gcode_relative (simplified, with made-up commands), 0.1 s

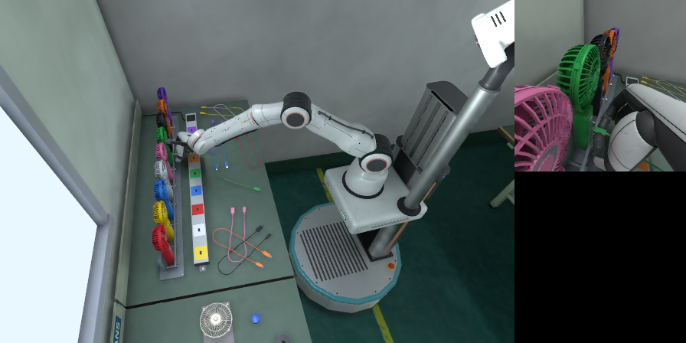R 819 -399 56, 49 -7 -87, -10 -99 2, 0, tips 27 51 154, 26 80 156, 9 64 89, -15 61 79, -32 59 72. Base. Camera 675 661 1137, -15 -62 -77, -97 24 -1

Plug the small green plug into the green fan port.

G91 G1 X0.0 Y0.9 Z1.7 A0.0 B0.0 C0.0 S0.2
